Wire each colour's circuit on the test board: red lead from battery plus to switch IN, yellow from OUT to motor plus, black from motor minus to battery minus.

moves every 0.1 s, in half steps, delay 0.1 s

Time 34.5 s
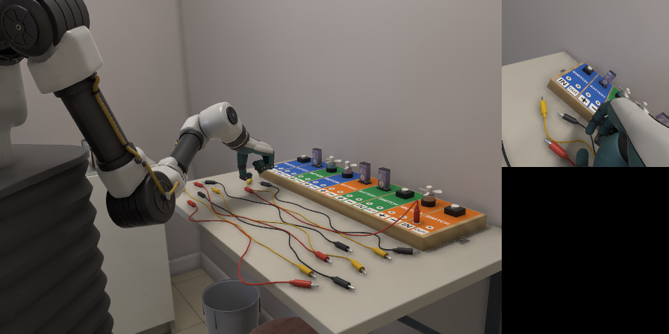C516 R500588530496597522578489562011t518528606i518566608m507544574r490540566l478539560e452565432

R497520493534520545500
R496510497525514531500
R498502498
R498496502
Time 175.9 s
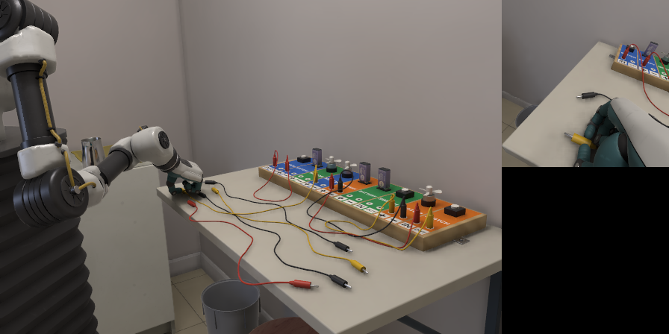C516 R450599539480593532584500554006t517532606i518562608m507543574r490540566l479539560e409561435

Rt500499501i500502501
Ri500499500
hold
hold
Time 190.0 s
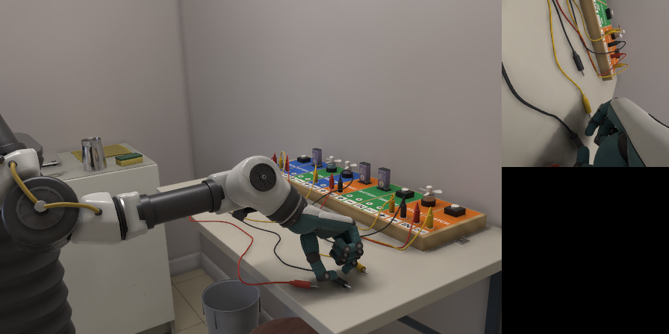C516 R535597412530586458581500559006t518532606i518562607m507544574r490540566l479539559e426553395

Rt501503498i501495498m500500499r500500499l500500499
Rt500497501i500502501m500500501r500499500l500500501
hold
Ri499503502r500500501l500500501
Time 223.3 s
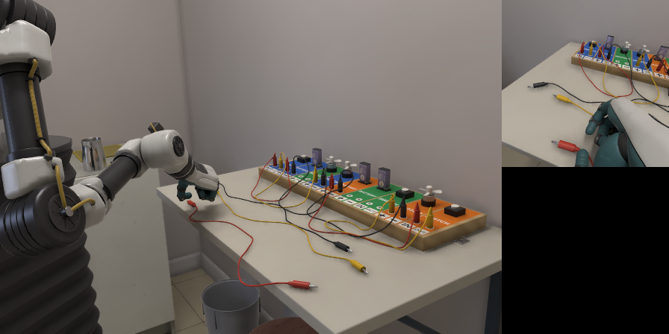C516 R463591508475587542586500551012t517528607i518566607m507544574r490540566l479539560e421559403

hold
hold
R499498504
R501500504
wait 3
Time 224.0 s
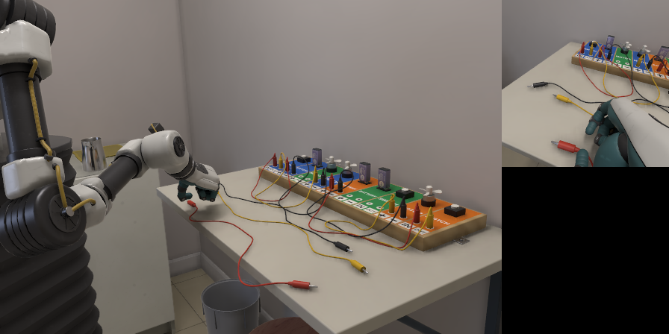C516 R463591509475587542586500551012t517528607i518566607m507544574r490540566l479539560e421559403

R489510514500496500500t500503500i500498501
R481522525498492498500t500504499i500497499r500500499l500500499
R479528526498492500500t500502500i500499500r500501500l501500500
R484526519498494500500t501505498i501495498m500500499r500500499l500500499
R492522511500496500500t500499500i500500501m499500500r500500501l500500501
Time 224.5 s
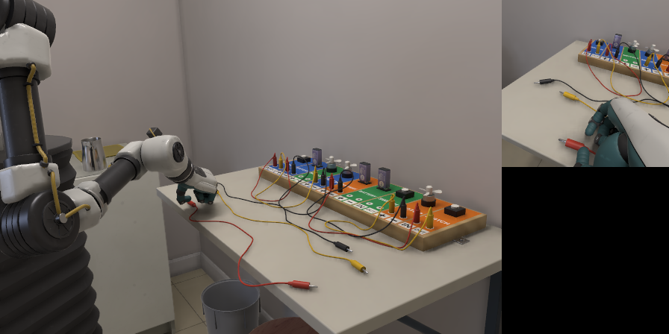C516 R461595512474588540584500555008t517531606i518564607m507544574r490540566l479539559e414563409

R497518506t500502499i500496499m500500499r500500499l500500499
Rt500498501i500502501m500500501r500500501l501500500
R498502502
Rt500498501l500500501
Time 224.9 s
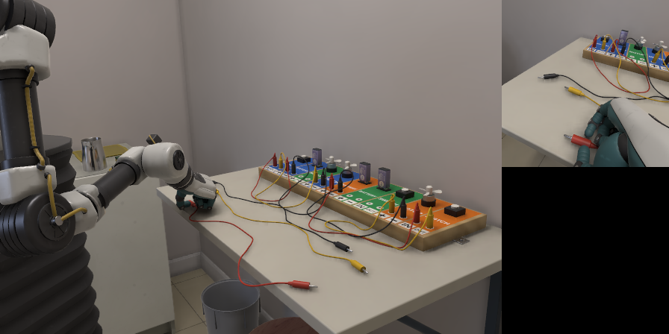C516 R460599513473588540583500556006t518532606i518562607m506543574r490540566l479539559e413563410

hold
hold
R500500502t500505500i500495500
R500502502
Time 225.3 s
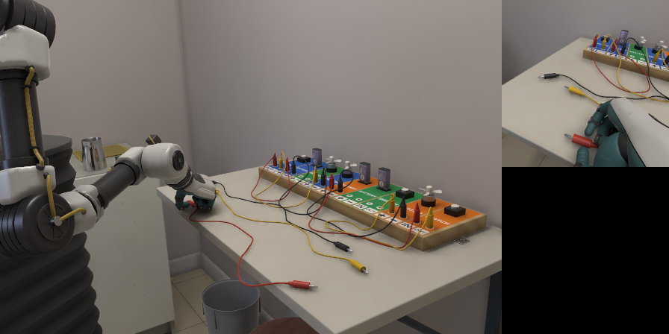C516 R460599513473588540583500556004t518533607i518561608m506543574r490540566l478539560e413563410

R500502502i500495500
Ri501495500
Rt499498499i500498499
Rt500501498i501496498m500500498r500500498l501501498
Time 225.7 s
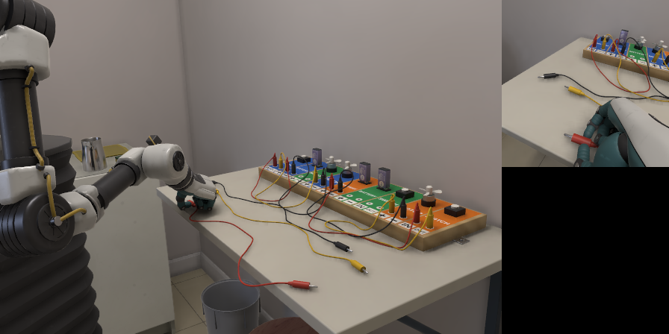C516 R460599513473588540583500556002t518534607i519558608m506543574r490540566l478539560e413563410

Rt500505496i501494496m500500497r500500497
Rt501506497m500500497r500500497l501500497
Rt500505499i500496499m500500497r500500497l501500497
R504480503500494492500t500502500i500498500m500500497r500500497
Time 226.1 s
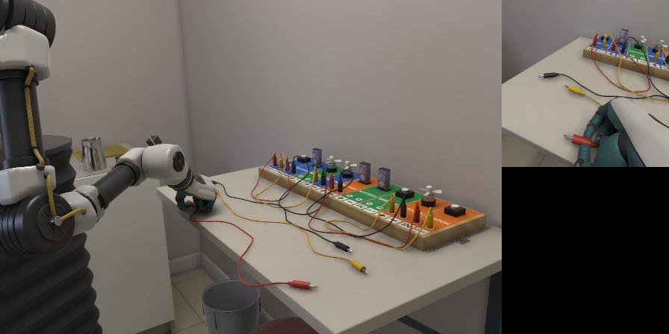C516 R460599513473588540583500556000t518535605i519556607m506544571r490540563l479539557e413563410

R511444504498484477500m500500497r500500497l500500498
R524412505496476467500m500500497r500500497l500500498
R535394507495472460500t501504499i501496499m500500497r500501498
R551402510493470460500
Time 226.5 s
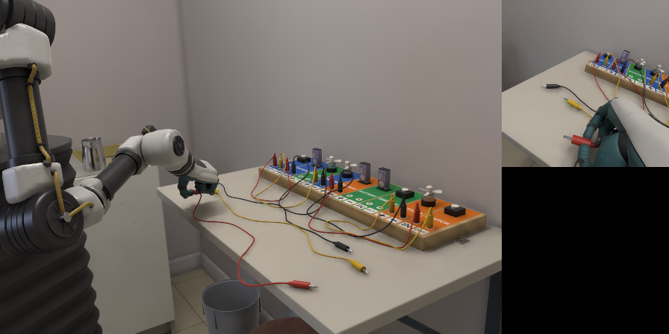C516 R466583513487593535571484568001t518535606i519557608m507544566r490541559l479540554e422561408

R570416516493470460500m500501499r500501499l500501499
R587440523495470460500
R604460530495472460500
R612476534495472460500i500496497m500500499r499501499
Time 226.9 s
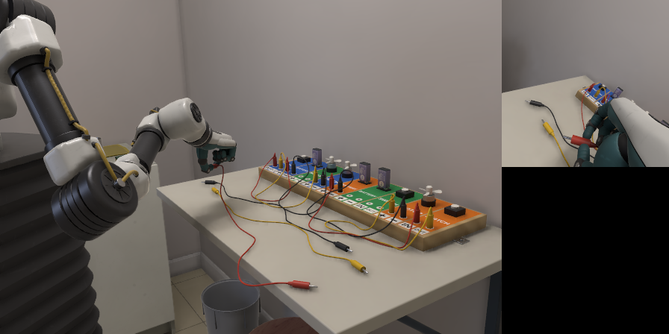C516 R481574516503595531553472580001t518535606i519557609m507545566r490541559l479541553e446550406

R615482536495472460500t501505498i501495497l500501499
R617484537496470458500t501506497i501494497m500500498r500501498
R615484536496472458500t500507497i501494497r500501498l500501498
R614484530495472460500t501508496i501493496m500501498
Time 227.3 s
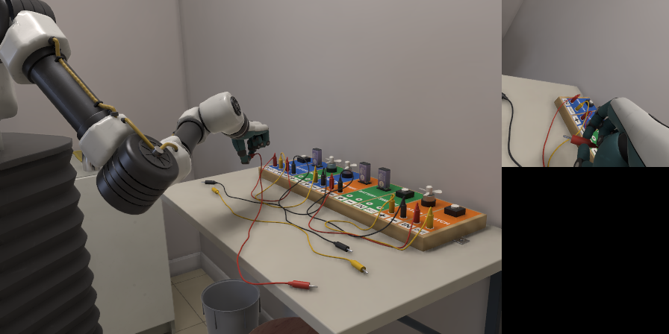C516 R508570524525592530525464590000t518535606i519556608m507545564r490542557l478542551e458544413

R612486523495472460500
R607486506495472460500
R600486487496472458500
R588486466495472460500
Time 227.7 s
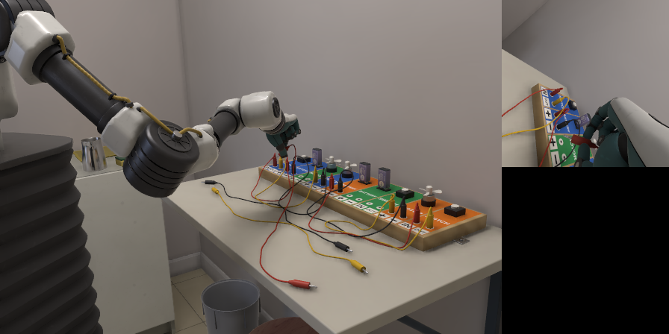C516 R527568525539586533502464593001t518535606i519556608m507545563r490543556l478542551e466539419

R577488450497472463500
R567490439497474465500t500506497i501494497r500501499
R558490442498478469500t501504498i501496498
R549492448497482475500t500503498i500497498m500499501r500500501l501500501
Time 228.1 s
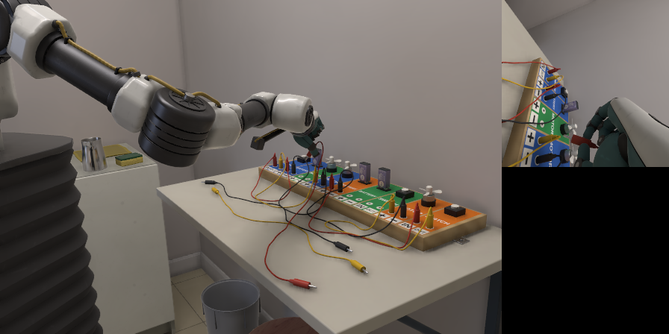C516 R542566515552576539478468592001t518535606i519556608m507545563r490543556l478542551e474523412

R543492455496484477500m500499502l501499501
R543494455494484477500r500499502
R543498455495482475500i501497498l500499501
R541502455497478473500
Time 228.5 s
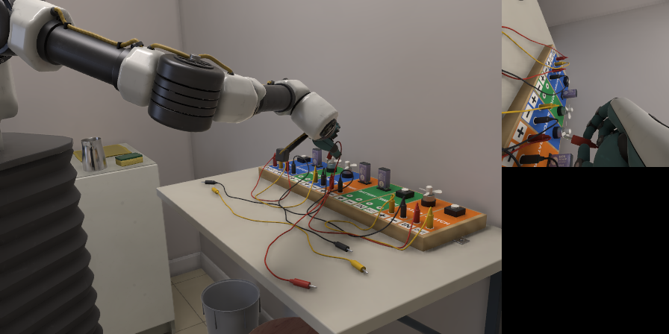C516 R551566506559568543464475590001t518535606i519556608m507544565r490542558l479541552e478513411

R538514462498474467500
R530530469497472463500
R518550483495474464500
R505560495496476469500
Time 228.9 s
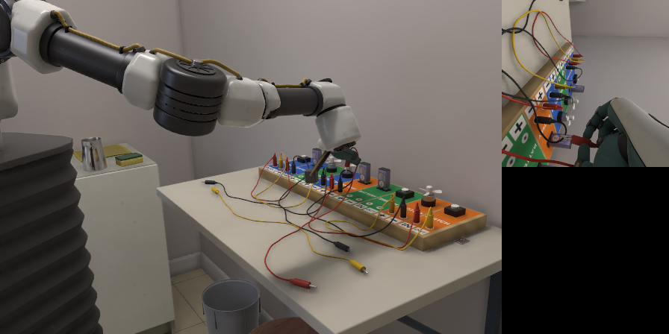C516 R558571500565555552445487582001t518535606i519557608m507544565r490542558l478541553e477519416

R497560504497482475500
R495552503497488481500
R496530501498494489500
hold
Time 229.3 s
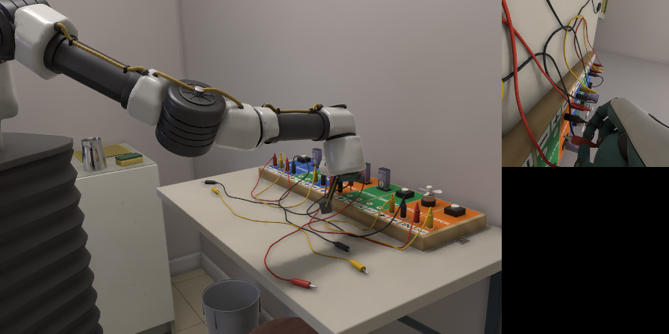C516 R558581500566547558436496577001t518535606i519557608m507544565r490542558l478541553e476527424

hold
R496496499
hold
hold
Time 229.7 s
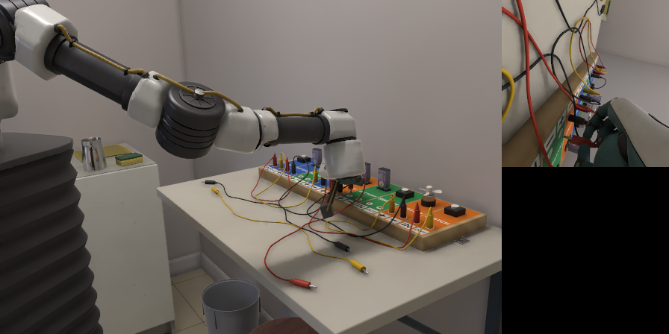C516 R558582500566547558436496577001t518535606i519557608m507544565r490542558l478541553e476527424

R494498499502500502500
R493502497503500505500
R493506497
R494506499
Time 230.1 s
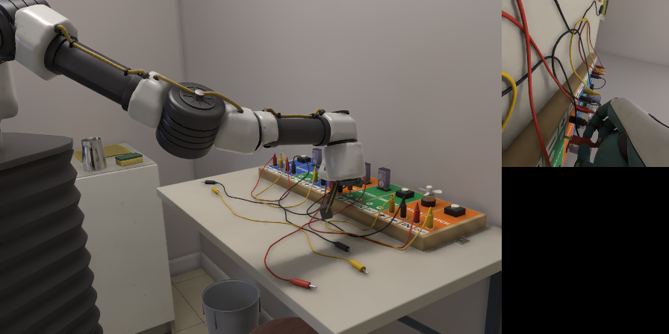C516 R558583500565548558436494577001t518535606i519557608m507544565r490542558l478541553e475527425

hold
hold
R496496499
hold
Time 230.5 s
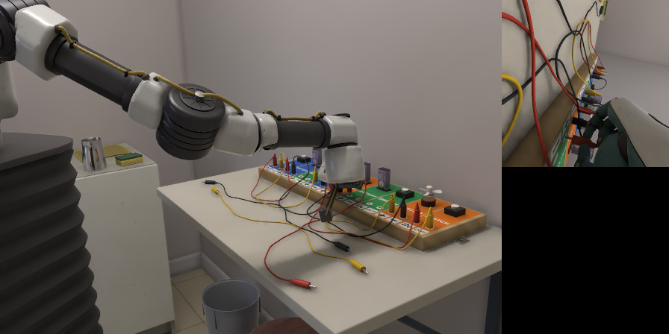C516 R558583500565548558436494577001t518535606i519557608m507544565r490542558l478541553e475528425

hold
hold
hold
R494494499
R494494497
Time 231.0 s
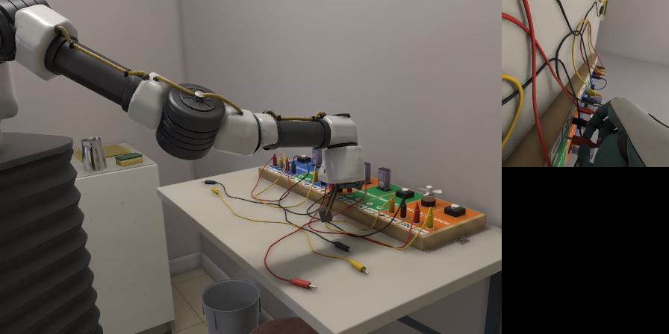C516 R557583500565548558436494577001t518535606i519557608m507544565r490542558l478541553e475528425

hold
hold
hold
R496498499t500504498i500495498m500500501
R496500499t500507497i501493497
